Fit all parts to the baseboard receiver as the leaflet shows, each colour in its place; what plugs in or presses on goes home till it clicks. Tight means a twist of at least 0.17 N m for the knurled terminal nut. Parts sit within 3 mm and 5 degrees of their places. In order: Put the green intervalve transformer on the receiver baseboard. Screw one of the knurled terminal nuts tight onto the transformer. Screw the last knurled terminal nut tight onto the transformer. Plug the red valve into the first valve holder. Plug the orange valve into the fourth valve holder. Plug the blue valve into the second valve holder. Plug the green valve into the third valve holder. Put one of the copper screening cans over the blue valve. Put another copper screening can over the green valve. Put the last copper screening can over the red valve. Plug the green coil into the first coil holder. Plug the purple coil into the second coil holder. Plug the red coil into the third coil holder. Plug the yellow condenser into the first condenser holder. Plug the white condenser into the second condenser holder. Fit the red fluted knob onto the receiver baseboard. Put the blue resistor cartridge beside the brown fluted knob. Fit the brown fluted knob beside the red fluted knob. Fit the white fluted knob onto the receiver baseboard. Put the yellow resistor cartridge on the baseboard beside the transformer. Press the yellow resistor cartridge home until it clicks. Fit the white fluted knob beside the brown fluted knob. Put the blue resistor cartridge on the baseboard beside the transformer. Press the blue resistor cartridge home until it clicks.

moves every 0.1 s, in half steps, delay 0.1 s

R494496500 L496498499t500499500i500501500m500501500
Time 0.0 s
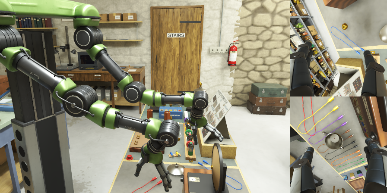C516 R506642439500600500583500445126t500425646i512574647m488574647e439560446 L581639516546588489428545552126t500575645i512426647m488426647e484577536

L489500486503512500500t500491500i500509500m500509500
L473506465507530501500t500488500i500512500m500512500
L453512439511554503500t500489500i500511500m500511500
L433518417517576506500t500489500i500511500m500511500
L415520407521592510500t500489500i500511500m500511500
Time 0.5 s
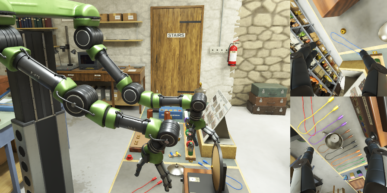C516 R506642439500600500583500445126t500425646i512574647m488574647e439559446 L577640510543589484439542567108t500563646i512438647m488438647e482578535

L403522407527598513500t500489500i500511500m500511500
L395522418530600515500t500489500i500511500m500511500
L389520430531600517500t500489500i500511500m500511500
L387518444534598517500t500489500i500511500m500511500
L387514455537596520500t500489500i500511500m500511500
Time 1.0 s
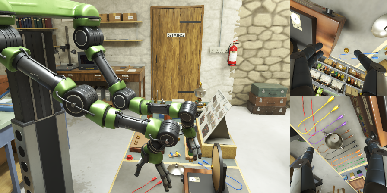C516 R506642439500600500583500445126t500425646i512574647m488574647e439559446 L557645492520596480495522597075t500547646i512454647m488454647e471584529

L394510468538590518500t500489500i500512500m500512500
L405506479537580520500t500488500i500512500m500512500
R494498500 L429502489528560514500t500488500i500512500m500512500
L459500496517534508500t500487497i500510498m500510498
Lt500496500i500504500m500504500
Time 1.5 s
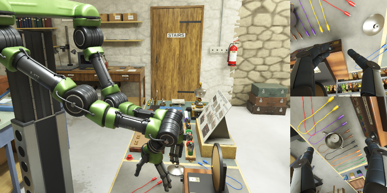C516 R506642439500600500583500445126t500425646i512574647m488574647e440559446 L538647487502600497546502589046t500532646i512469647m488469647e460589526

Lt500489497i500509498m500509498
Lt500502501i500500501m500500501
hold
Li500497501m500497501
hold
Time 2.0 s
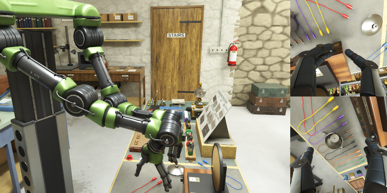C516 R506642439500600500583500445126t500425646i512574647m488574647e440559446 L536647487500600500551500586034t500526645i512475647m488475647e459590526

L494496500
hold
L494496500
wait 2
B499501500
B493504500
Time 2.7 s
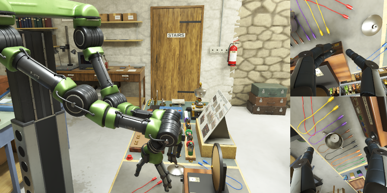C516 R506642439500600500583500445126t500425646i512574647m488574647e440559446 L536647487500600500551500586036t500527645i512474647m488474647e458590526

B482510500
B469516499
B458522499
B450527499
B445530499
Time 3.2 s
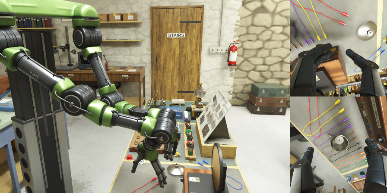C516 R500642449500600501583501445126t500425646i512574647m488574647e432560458 L530647497500600500551500586036t500527645i512474647m488474647e452590538

B444530498
B446529498
B451526499
B458522499
B468517499
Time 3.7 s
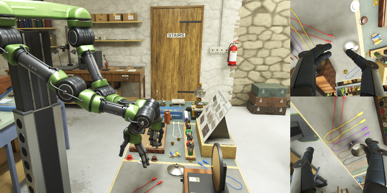C516 R484641479500600500583500444126t500425646i512574647m488574647e418559485 L514647527500600499552500586036t500527645i512474647m488474647e437590565

B479511499
B491505500
B498504502
B501508504
B501515506
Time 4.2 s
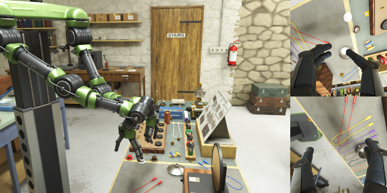C516 R478641489500600500583500444126t500425646i512574647m488574647e413558495 L509647537500600500552500586036t500527645i512474647m488474647e432589575

B501522508
B500529510
B500535513
B500540515
B500545517
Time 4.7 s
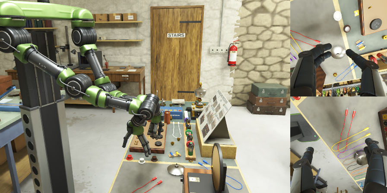C516 R488642503500600500585500447126t500425646i512574647m488574647e422559508 L517647551500600500549500587036t500527645i512474647m488474647e439590588

B500549519
B500553521
B501557522
B500560523
B500563524
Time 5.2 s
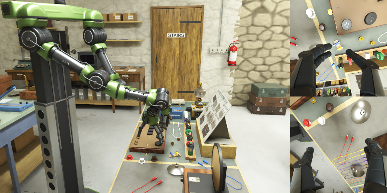C516 R507642534500600500588500453126t500425646i512574647m488574647e441559535 L532647585500600500543500591036t500527645i512474647m488474647e452590617

B500565525
B500566525
B500567525
B500567526
B500566526
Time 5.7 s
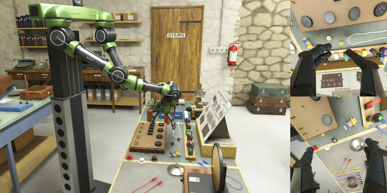C516 R526642574500600500592500461126t500425646i512574647m488574647e462559573 L547647626500600500535500594036t500527645i512474647m488474647e465590655

B500564525
B500562524
B500560523
B500557522
B501554520
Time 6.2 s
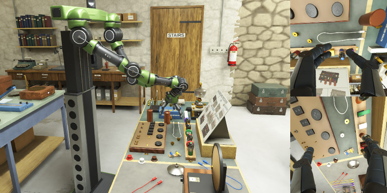C516 R545642623500600500595500470126t500425646i512574647m488574647e479559611 L560647678500600500525500597036t500527645i512474647m488474647e475590693

B501549519
B500544517
B500539515
B500534513
B501528511
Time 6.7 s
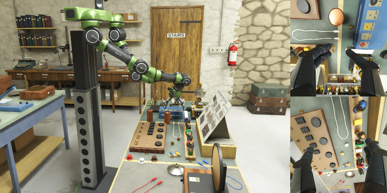C516 R554642655500600500597500476126t500425646i512574647m488574647e490559641 L566647710500600499519501598036t500527645i512474647m488474647e480590722

B500521508
B500515506
B500509503
B501504503
B504504507
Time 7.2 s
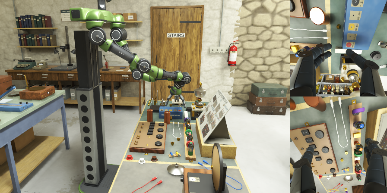C516 R558642672500600500598500479126t500425646i512574647m488574647e494559653 L568647727500600500516500599036t500527645i512474647m488474647e482590735

B508509517
B513516529
B518523539
B522529549
B525534557
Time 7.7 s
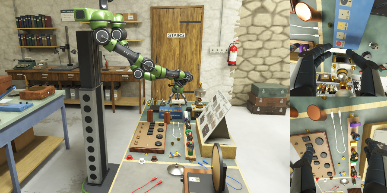C516 R565641687500600501599500487126t500425646i512574647m488574647e503559665 L571647743500600500508500600036t500527645i512474647m488474647e485590745

B527538565
B530542570
B532545575
B533547579
B533548582
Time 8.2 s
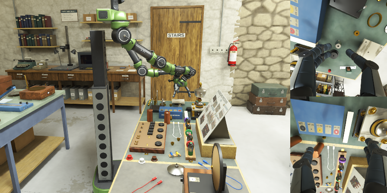C516 R581642744500600500599500511126t500425646i512574647m488574647e526559707 L573647800500600500484500599036t500527645i512474647m488474647e489590780

B534548582
B534548581
B533547579
B531544575
B530541570
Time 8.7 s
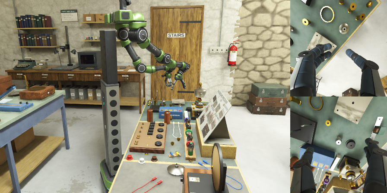C516 R581642816500600500592500540126t500425646i512574647m488574647e539559763 L557647867500600500456500590036t500527645i512474647m488474647e482590823

B527537564
B524532556
B520527547
B517522538
B512516528
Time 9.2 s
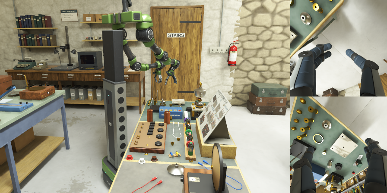C516 R567642868500600499581500559126t500425646i512574647m488574647e537560807 L532647912500600499437501578036t500527645i512474647m488474647e469590852

B508509517
hold
hold
B500500500
R497500494e504490510 L500502497
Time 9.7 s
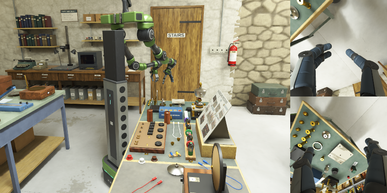C516 R561642880500600499577500564126t500425646i512574647m488574647e536560817 L524647922500600500433501574036t500527645i512474647m488474647e465590859

R496514499e503504508 L497516503e504512504
R496532501e504522507 L496536504e504530504
R497550497e504532507 L497552500e503544503
R499560496e507530513 L500562497e503550503
R499560493e507532513 L500560494e503552503
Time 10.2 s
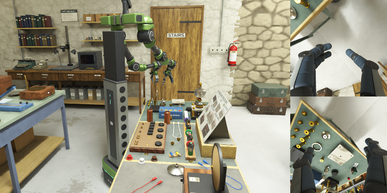C516 R561645880500600500577500564126t500425646i512574647m488574647e536563819 L524651922500600500433500574036t500527645i512474647m488474647e465594860

R499554493e506538508 L500554494e504552504
R497550494e503544506 L499550496e504552504
R497550494e503544506 L499552499e504552504
R497550494e503548503 L499550499e504550504
R499546496e501550501 L499548499e504550504
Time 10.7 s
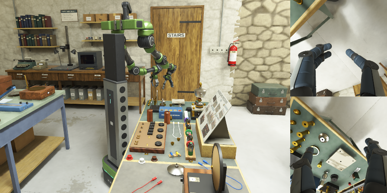C516 R561659880500600500577500564126t500425646i512574647m488574647e536572820 L524664922500600500433500574036t500527645i512474647m488474647e465605859

R499536496e497564494 L499536499e504550504
R497520494e497546494 L500522497
Re500524497
R497498494
hold
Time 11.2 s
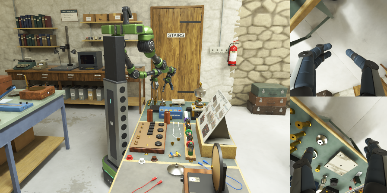C516 R562666880500600500577500564126t500425646i512574647m488574647e536583818 L524671922500600500433500574036t500527645i512474647m488474647e465614859

hold
L499498499
hold
R510504496507506496500t500508500i500492500m500492500
R528512494518516490500t500512500i500488500m500488500
R541516487528528483500t500511500i500489500m500489500
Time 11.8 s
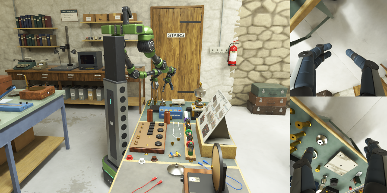C516 R562666880500600500577499563126t500426646i512572647m488572647e536584818 L524671922500600500433500574036t500527645i512474647m488474647e465614860

R545510474535534481500t500510499i500490499m500490499
R539498460535536481500t500511500i500489500m500489500
R534486449534534486500t500511500i500489500m500489500
R541484442523540494500t500512500i500488500m500488500
R559490440507548507500t500511500i500489500m500489500
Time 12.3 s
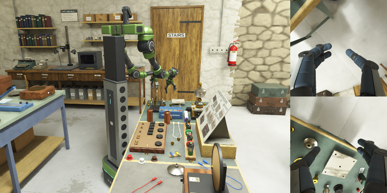C516 R570667875514597520588478542092t500445646i512554647m488554647e531604799 L524671922500600500433500574036t500527645i512474647m488474647e465614860

R583498439490556524500t500511500i500489500m500489500
R597504439476560538500t500501500i500499500m500499500
R607506432478570540500t500512499i500491499m500491499
R611508424489586528500t500503500i500497500m500497500
R616510417500602514500t500505500i500495500m500495500
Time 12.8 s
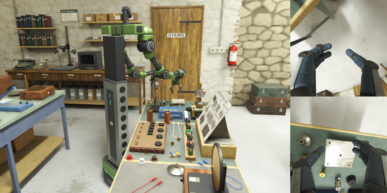C516 R584667864508599513599491511071t500456646i512543647m488543647e542601795 L524671922500600500433500574036t500527645i512474647m488474647e465614860

R617512413506614503500t500511498i500491499m500491499
R623514410508620497500t500526493i500480496m500480496
R627518409510622493500t500499500i500499500m500499500
R632520409508618491500i500505501m500505501
R634526407507610490500t500485503
